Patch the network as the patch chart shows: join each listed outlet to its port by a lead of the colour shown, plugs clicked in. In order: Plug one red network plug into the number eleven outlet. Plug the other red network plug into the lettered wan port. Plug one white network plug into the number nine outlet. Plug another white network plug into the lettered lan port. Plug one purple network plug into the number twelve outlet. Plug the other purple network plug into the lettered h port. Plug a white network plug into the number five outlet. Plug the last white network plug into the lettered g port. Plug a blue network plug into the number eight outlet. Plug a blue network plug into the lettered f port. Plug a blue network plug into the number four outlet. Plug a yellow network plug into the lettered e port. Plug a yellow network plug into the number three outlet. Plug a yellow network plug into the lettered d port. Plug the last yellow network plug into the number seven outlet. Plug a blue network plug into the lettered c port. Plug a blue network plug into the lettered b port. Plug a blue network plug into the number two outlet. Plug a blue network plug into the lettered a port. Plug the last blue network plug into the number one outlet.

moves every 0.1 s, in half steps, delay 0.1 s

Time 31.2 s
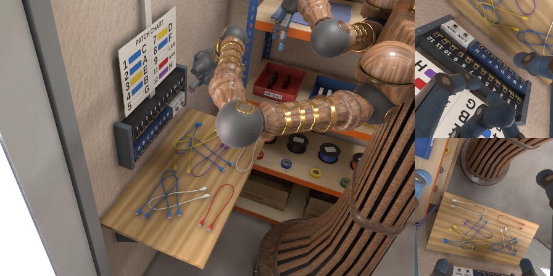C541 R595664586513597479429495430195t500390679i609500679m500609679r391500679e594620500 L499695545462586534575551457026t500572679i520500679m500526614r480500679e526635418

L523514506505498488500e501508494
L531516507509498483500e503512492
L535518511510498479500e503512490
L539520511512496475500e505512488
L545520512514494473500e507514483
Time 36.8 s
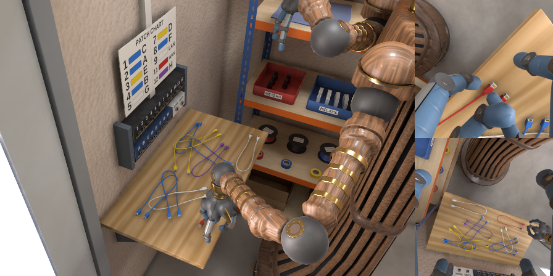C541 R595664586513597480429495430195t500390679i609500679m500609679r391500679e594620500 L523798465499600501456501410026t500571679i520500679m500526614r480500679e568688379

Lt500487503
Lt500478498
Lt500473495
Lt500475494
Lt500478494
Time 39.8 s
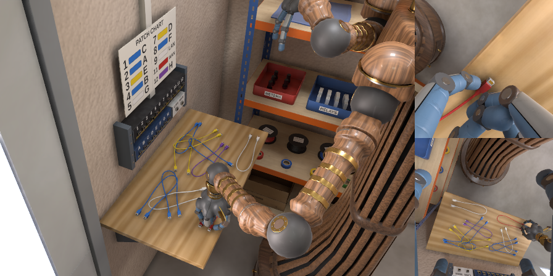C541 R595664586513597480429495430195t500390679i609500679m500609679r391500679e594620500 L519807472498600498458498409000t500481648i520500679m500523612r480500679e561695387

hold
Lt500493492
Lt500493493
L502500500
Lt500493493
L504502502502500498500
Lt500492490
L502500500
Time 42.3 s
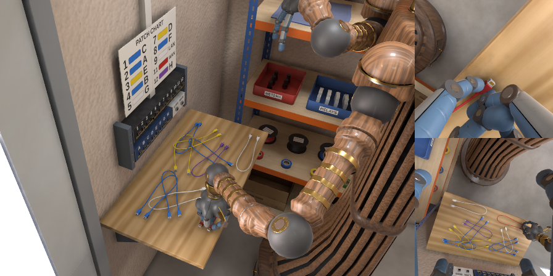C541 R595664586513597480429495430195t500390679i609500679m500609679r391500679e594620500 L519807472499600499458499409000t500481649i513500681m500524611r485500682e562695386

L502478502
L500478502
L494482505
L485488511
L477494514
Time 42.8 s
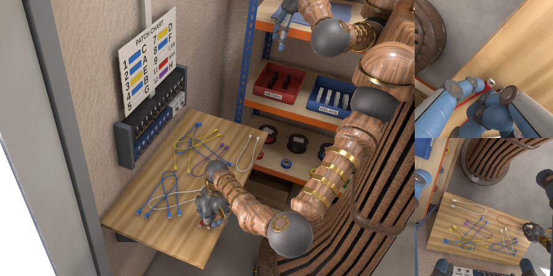C541 R595664586513597480429495430195t500390679i609500679m500609679r391500679e594620500 L518803472499600499458499409000t500481648i513500681m500523612r485500683e561693386

L473498514
L473498516
L481498512
L487498509
hold
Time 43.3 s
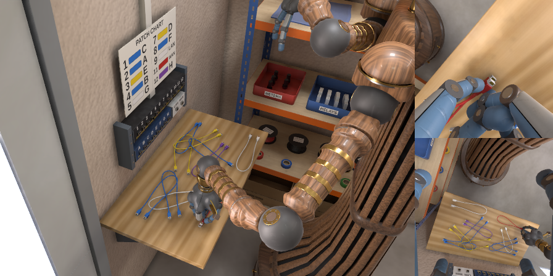C541 R594664586513597480429495430195t500390679i609500679m500609679r391500679e594620500 L511802476499600499458499409000t500481649i513500681m500524611r485500683e556694390

hold
hold
L500498498
L500500498
L502502498
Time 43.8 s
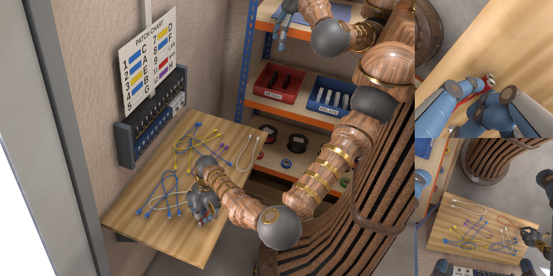C541 R595664586513597480429495430195t500390679i609500679m500609679r391500679e594620500 L510802476499600499458499409000t500481648i513500681m500523612r485500683e555694391

L502504500
L502504500
hold
hold
hold
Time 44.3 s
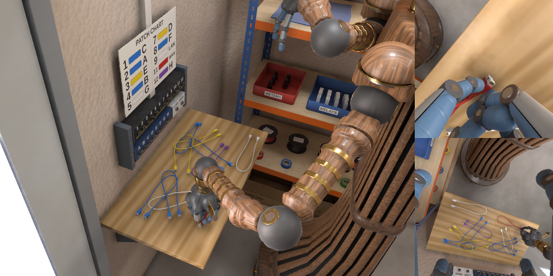C541 R595664586513597480429495430195t500390679i609500679m500609679r391500679e594620500 L509804476499600499458499409000t500481649i513500681m500524611r485500683e556694391

Lt500493493i499500500r492500501
Lt500493491i499500500
Li501500500r492500501
Lr492500501
Lr498500499
Lt500493492i504500500r503500497
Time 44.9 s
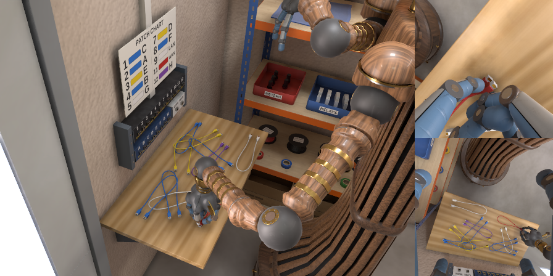C541 R595664586513597480429495430195t500390679i609500679m500609679r391500679e594620500 L509804476499600499458499409000t500481647i513500681m500524611r476500684e556694391

Li506500500r507500496
Lt500493493r506500496
Lt500493493i502500499r504500498
Lt500493493i500500498
Lt500493493
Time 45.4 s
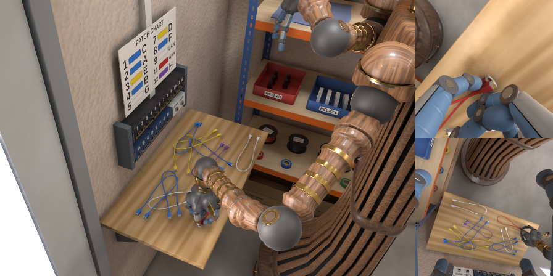C541 R595664586513597480429495430195t500390679i609500679m500609679r391500679e594620500 L509803476499600499458499409000t500481650i518500681m500524611r482500679e556694391

hold
L502500502498500500500t500492490
L502500502494502503500t500493490
L504500504489502507500t500493490
L505500506481504512500
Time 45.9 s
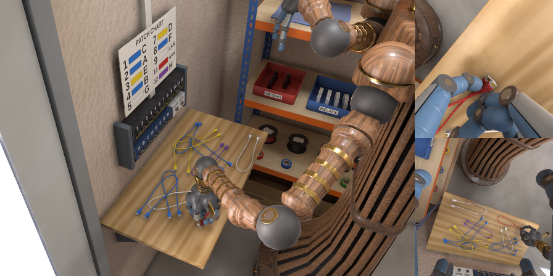C541 R595664586513597480429495430195t500390679i609500679m500609679r391500679e594620500 L509804476498600497457497410000t500481649i517500679m500523611r482500679e555694392

L505502508475506514500
L505502508473506514500t500493492
L505502508473506514500t500493493
L505504506473506514500t500493493
L505504506473506514500t500493493
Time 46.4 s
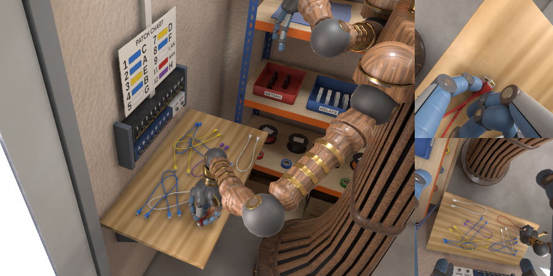C541 R594664586513597480429495430195t500390679i609500679m500609679r391500679e594620500 L509805476485596476455472415000t500481649i517500679m500524611r482500679e546694402

L505504506473506514500
L505502508473506514500t500493490
L505502508473506514500
L505504508473506514500t500493490
L505504506479506512500
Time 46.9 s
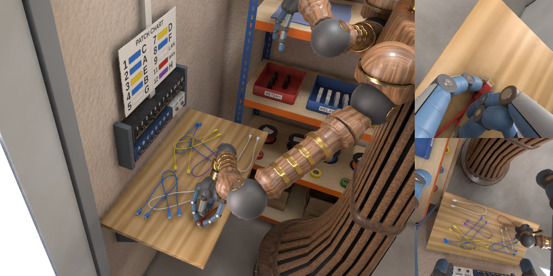C541 R595664586513597480429495430195t500390679i609500679m500609679r391500679e594620500 L509806477471584455456446428000t500481648i517500679m500523611r482500679e537698417

L504502504485504509500t500493492
hold
Lt500493493
Lt500493493
Lt500493493
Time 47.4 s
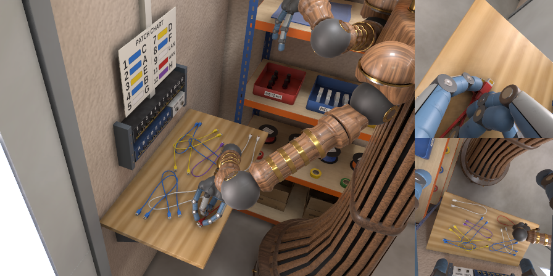C541 R595664586513597480429495430195t500390679i609500679m500609679r391500679e594620500 L509806477464577447458436436000t500481649i517500679m500524611r482500679e534700425

Li492500499r508500499
Lt500493490
Li492500499r508500499
Lt500493490i492500499r508500499
hold
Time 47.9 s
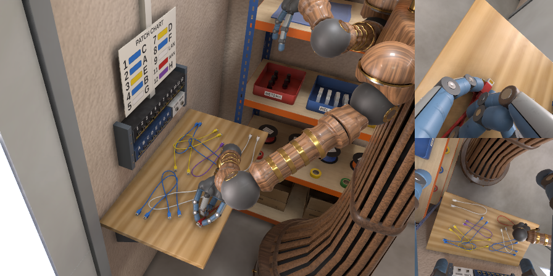C541 R595664586513597479429495430195t500390679i609500679m500609679r391500679e594620500 L510806477464577447458436436000t500481648i515500680m500523611r485500681e534700425

Lt500493492i491499498r510500497
Li487498494r515499493
Lt500493493i484498492r515499492
Lt500493493i486497492
hold
hold
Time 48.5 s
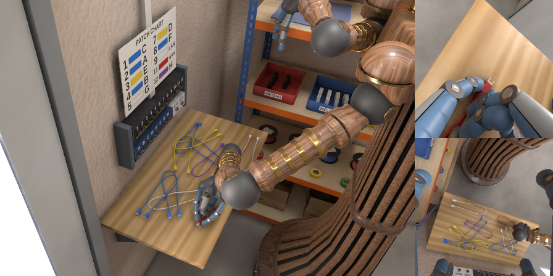C541 R595664586513597479429495430195t500390679i609500679m500609679r391500679e594620500 L510806478464577447458436436000t500481650i514500682m500524611r486500682e534700425

hold
L502496500
L502490500
L502482500
L502472500
L500466500
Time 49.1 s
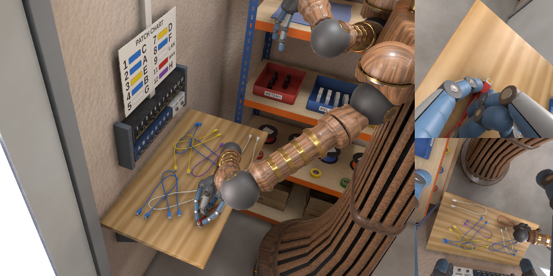C541 R594664586513597480429495430195t500390679i609500679m500609679r391500679e594620500 L510803477464577447458436436000t500481650i514498682m500523611r486499682e534699424

L500466500
L502472500
L502480500498500500500
L502488500
hold
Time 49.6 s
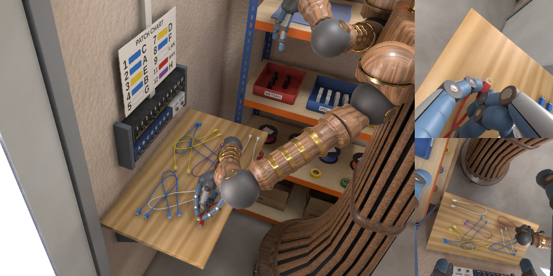C541 R595664586513597479429495430195t500390679i609500679m500609679r391500679e594620500 L509796477464576446458436436000t500481649i514498682m500523611r486499682e533695422

hold
hold
L496490504
L489480507
L479466512502502500500
L471452517506504501500
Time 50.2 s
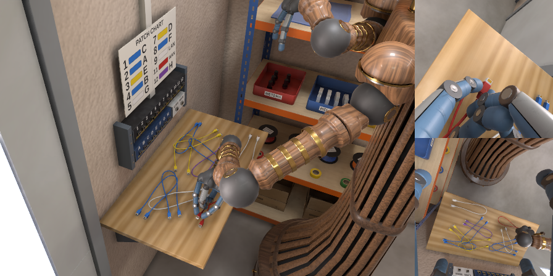C541 R595664586513597480429495430195t500390679i609500679m500609679r391500679e594620500 L508794477464576446458435437000t500481650i514498682m500523611r486499682e532694423

L472434519508506501500
L478420522512510501500
L490408523514512501500
L502402522514512501500e497436468
L512398521514514501500e501436468
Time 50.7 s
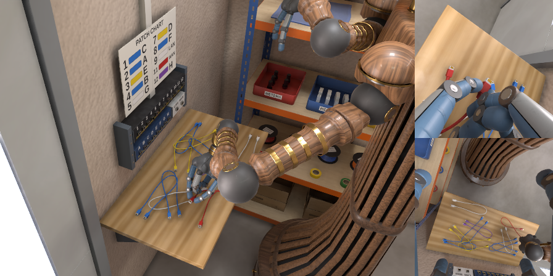C541 R594664586514597479429495430195t500390679i609500679m500609679r391500679e594620500 L501778482461580455454441434000t500481649i514498682m500523611r486499682e530682417

L516396523514514501500e507444465
L518396522514514501500
L518398522512516501500
L518398522512518503500
L518398524512518503500
